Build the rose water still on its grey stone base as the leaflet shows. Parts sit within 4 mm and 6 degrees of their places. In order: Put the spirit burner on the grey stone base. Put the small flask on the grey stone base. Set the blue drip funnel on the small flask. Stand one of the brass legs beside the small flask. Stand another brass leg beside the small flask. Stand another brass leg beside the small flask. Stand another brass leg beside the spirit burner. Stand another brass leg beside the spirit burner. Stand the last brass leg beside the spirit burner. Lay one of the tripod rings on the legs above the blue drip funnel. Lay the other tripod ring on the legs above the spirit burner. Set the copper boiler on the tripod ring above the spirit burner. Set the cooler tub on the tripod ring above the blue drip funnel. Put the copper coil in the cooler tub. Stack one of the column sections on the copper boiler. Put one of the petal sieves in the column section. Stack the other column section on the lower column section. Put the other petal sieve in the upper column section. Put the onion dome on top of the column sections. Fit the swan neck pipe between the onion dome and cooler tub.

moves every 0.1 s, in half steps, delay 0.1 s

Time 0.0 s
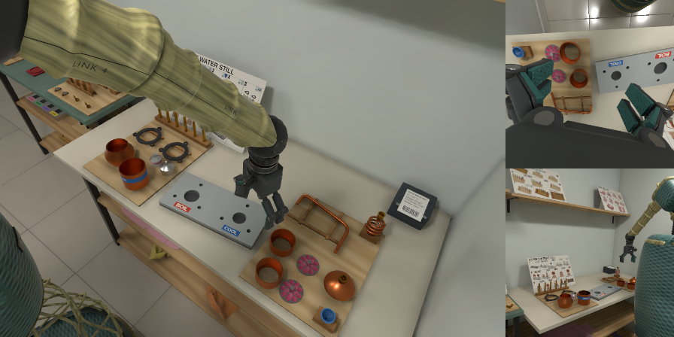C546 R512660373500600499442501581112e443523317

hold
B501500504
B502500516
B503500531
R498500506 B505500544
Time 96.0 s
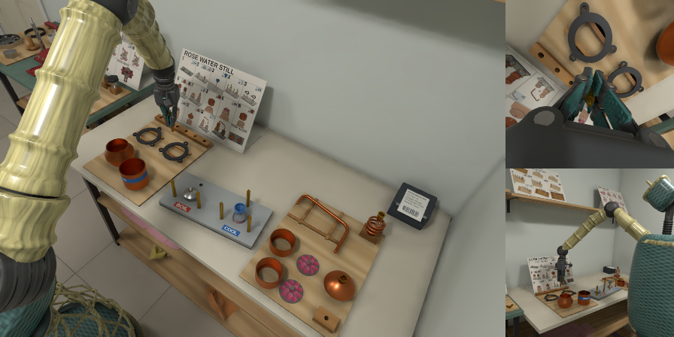C546 R435695493500600501400500505004e437552409

R555500406
R555500406
R555500406
R554500409
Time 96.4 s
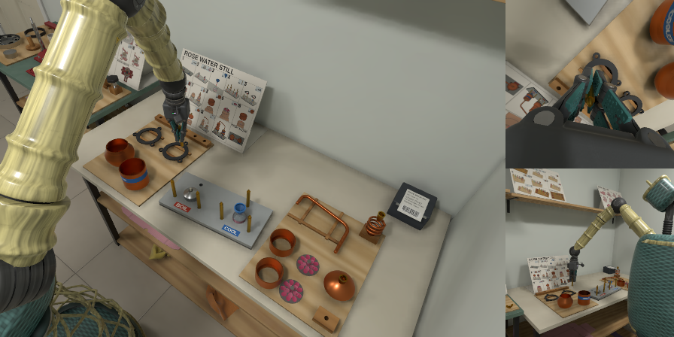C546 R446695474500600501400500505004e445544397

R556502408
R553502411
R546504421
R533514442
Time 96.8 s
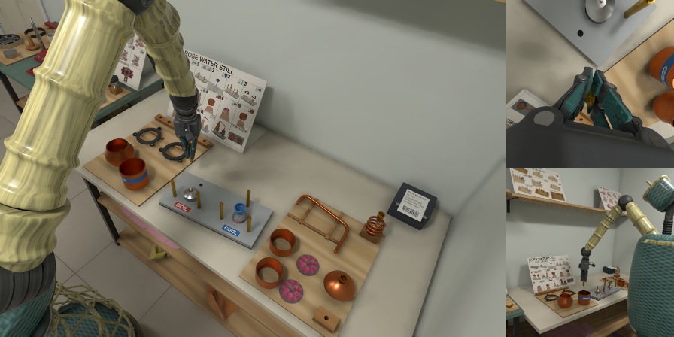C546 R458696455500600501400500505004e453539386

R522526460
R511528480
R505520496
R500510500
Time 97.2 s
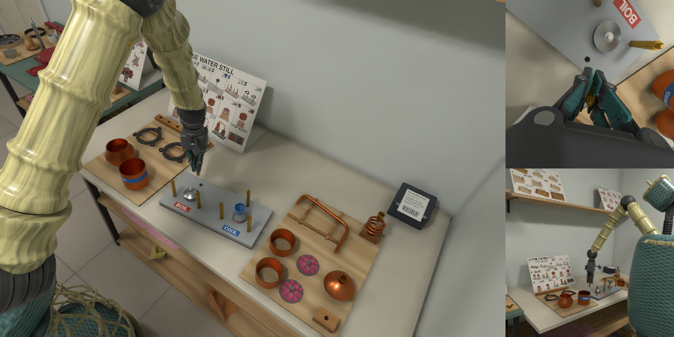C546 R462701447500600500400500505004e455541387

hold
hold
hold
hold
R502502495
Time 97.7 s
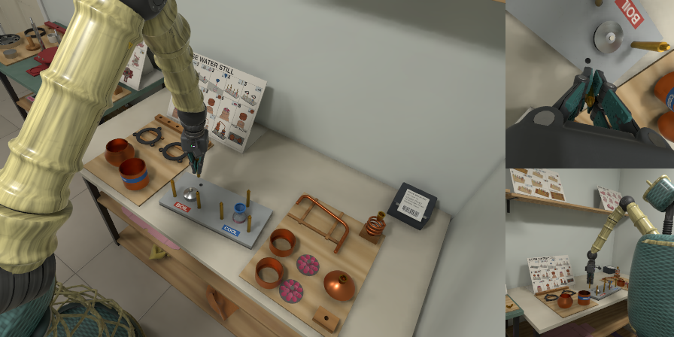C546 R462702447500600500400500505004e455541387

R506506489
R506508484
R506510484
R506510484
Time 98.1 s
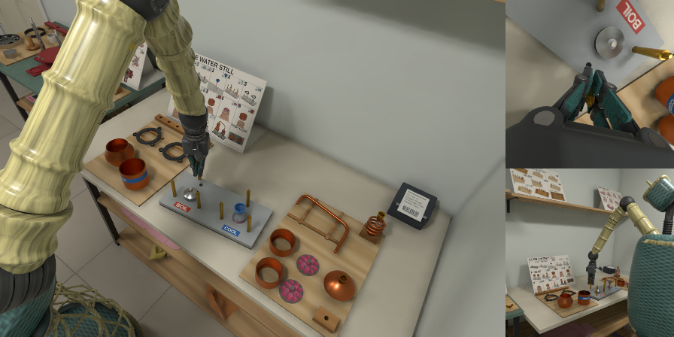C546 R463704444500600500400500505004e456541387

R507510486
R506508489
R503506492
R501508497
